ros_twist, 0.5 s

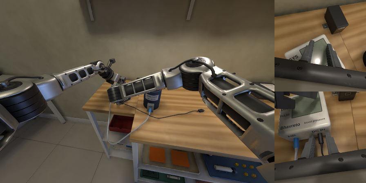R 590 -19 35, 74 -13 -66, -16 -99 1, 28. L 692 -25 84, 46 -54 -71, -77 -64 0, 32. Base. Head -12 35. Camera 126 -18 399, 80 -16 -58, -20 -98 0

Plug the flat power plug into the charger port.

right_twist: {linear: {x: -0.004, y: 0.001, z: 0.001}, angular: {x: 0.00, y: 0.00, z: 0.00}}
right_gripper: {position: 0.028}
left_twist: {linear: {x: 0.000, y: 0.000, z: 0.000}, angular: {x: 0.00, y: 0.00, z: 0.00}}
left_gripper: {position: 0.032}
cmd_vel: {linear: {x: 0.000, y: 0.000}, angular: {z: 0.000}}
head: {pan: 0.00, tilt: 0.00}
